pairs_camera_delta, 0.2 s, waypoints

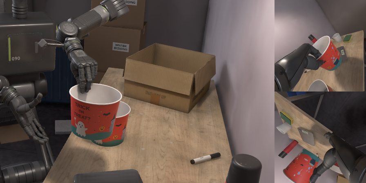R -313 96 1248, 96 8 -28, 0 97 26, 96, tips 15 -36 106, 21 130 107, 4 131 108, -12 131 104, -31 125 83. L -183 -8 1247, 13 99 11, -56 -2 83, 0, tips 15 -42 123, 23 -52 125, 6 -51 124, -10 -43 56, -22 -42 51. Camera 1556, 9 -92 -39

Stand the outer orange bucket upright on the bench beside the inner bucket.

R: position x=-3 y=-1 z=+0 rotation rx=+0.0 ry=-0.1 rz=+0.0 thumb thumb_x=+0 thumb_y=+0 thumb_z=+0 index index_x=+0 index_y=+0 index_z=+0 middle middle_x=+0 middle_y=+0 middle_z=+0 ring ring_x=+0 ring_y=+0 ring_z=+0 little little_x=+1 little_y=+0 little_z=+0 | L: position x=+1 y=-32 z=-9 rotation rx=+0.2 ry=-3.1 rz=-1.5 thumb thumb_x=+3 thumb_y=-29 thumb_z=-15 index index_x=-4 index_y=+19 index_z=-10 middle middle_x=-1 middle_y=+14 middle_z=-9 ring ring_x=+0 ring_y=+0 ring_z=+0 little little_x=+1 little_y=+1 little_z=+1
